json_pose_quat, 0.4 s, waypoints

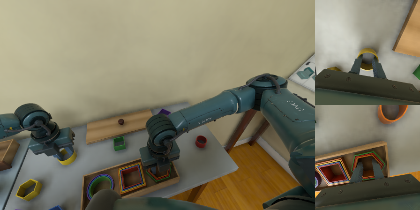R 306 -99 28, 0 1 -100, -1 -100 -1, 28. L 466 212 21, 0 -1 -100, 0 -100 1, 30. Base. Camera 108 -27 504, 71 -24 -66, -32 -95 0
{"right": {"position": [0.306, -0.099, 0.028], "rotation": [0.006, -1.000, 0.004, -0.001], "gripper": 0.028}, "left": {"position": [0.466, 0.212, 0.021], "rotation": [0.003, 1.000, 0.000, 0.000], "gripper": 0.030}, "base": [0.000, 0.000, 0.000]}

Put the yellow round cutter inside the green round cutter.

{"right": {"position": [0.306, -0.099, 0.050]}, "left": {"position": [0.466, 0.212, 0.039], "gripper": 0.035}}
